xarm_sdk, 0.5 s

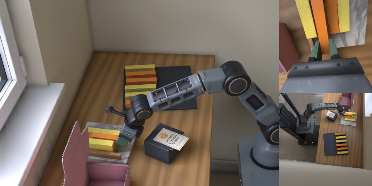R 638 112 72, 43 -6 -90, -14 -99 0, 24. Camera 388 1377 1292, 11 -78 -61, -99 -9 -6
arm.set_servo_cartesian([638.1, 112.3, 72.4, -180.0, -25.7, -7.9])
arm.set_gripper_position(214)

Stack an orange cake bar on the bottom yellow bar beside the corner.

arm.set_servo_cartesian([639.4, 113.2, 69.1, -179.9, -25.8, -7.9])
arm.set_gripper_position(340)
